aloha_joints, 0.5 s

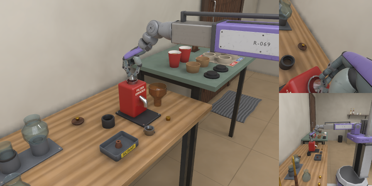R joints 13 87 146 20 -55 -34, 763 -103 214, 0 0 -100, 97 25 0, 12, tips 15 33 121, 24 60 122, 6 60 122, -8 29 64, -17 31 56. Torso joints 705. Base. Camera 241 734 620, 45 -77 -46, -87 -49 -3
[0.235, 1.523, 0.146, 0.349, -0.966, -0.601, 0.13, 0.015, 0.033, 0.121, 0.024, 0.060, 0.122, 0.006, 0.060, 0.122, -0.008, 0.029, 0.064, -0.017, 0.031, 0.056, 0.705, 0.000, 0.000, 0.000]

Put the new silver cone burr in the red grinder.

[0.235, 1.503, 0.147, 0.354, -0.948, -0.610, 0.00, 0.014, 0.042, 0.118, 0.023, 0.056, 0.121, 0.006, 0.054, 0.120, -0.008, 0.029, 0.063, -0.016, 0.031, 0.057, 0.705, 0.000, 0.000, 0.000]
